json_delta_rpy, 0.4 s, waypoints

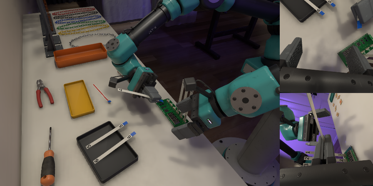R 735 -5 117, -22 97 -11, 45 0 -90, 0. L 690 92 108, 63 -36 -69, -54 -84 -5, 94. Camera 912 395 517, -23 -72 -66, -95 30 1

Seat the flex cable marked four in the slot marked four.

{"right": {"position": {"x": -34.6, "y": -37.7, "z": -21.6}, "rotation": {"roll": -3.5, "pitch": -24.8, "yaw": 6.0}}, "left": {"position": {"x": -25.1, "y": 6.2, "z": -27.1}, "rotation": {"roll": -7.1, "pitch": -7.6, "yaw": -20.4}}}
